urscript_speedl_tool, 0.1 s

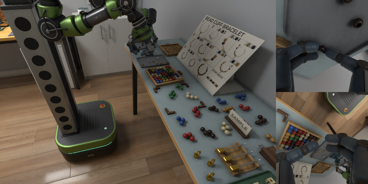R 9 346 710, -7 96 25, -86 -19 48, 13, tips 0 -16 129, 12 14 130, -12 14 130. L 114 500 1223, 32 94 11, -63 12 76, 12, tips 0 15 129, 12 -14 131, -12 -14 131. Base. Camera 1308, 0 63 77, 100 0 0

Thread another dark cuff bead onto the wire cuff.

speedl(in_tool([0.000, 0.000, 0.000, 0.00, 0.00, 0.00]), a=5) # right
rq_move(229) # right
set_thumb([0.000, 0.000, 0.000]) # right
set_index([0.000, 0.000, 0.000]) # right
set_middle([0.000, 0.000, 0.000]) # right
speedl(in_tool([0.000, 0.000, 0.000, 0.00, 0.00, 0.00]), a=5) # left
rq_move(249) # left
set_thumb([0.000, -0.011, -0.009]) # left
set_index([0.000, 0.000, 0.000]) # left
set_middle([0.000, 0.010, 0.001]) # left
set_base([0.000, 0.000, 0.00])
